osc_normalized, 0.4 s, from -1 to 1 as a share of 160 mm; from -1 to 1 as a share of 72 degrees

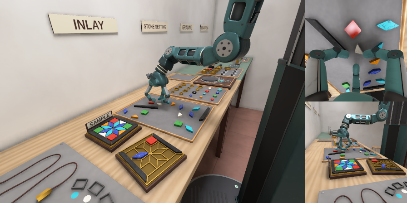R 396 -147 34, 0 1 -100, -93 -37 0, 38, tips 0 -27 136, 24 14 136, -23 14 137. Base. Camera 226 534 352, 27 -87 -41, -96 -27 -5

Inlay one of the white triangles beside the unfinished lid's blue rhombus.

[0.004, -0.031, -0.056, -0.001, 0.000, -0.010, 0.49, 0.000, 0.000, 0.000, 0.000, 0.000, 0.000, 0.000, 0.000, 0.000, 0.000, 0.000, 0.000]
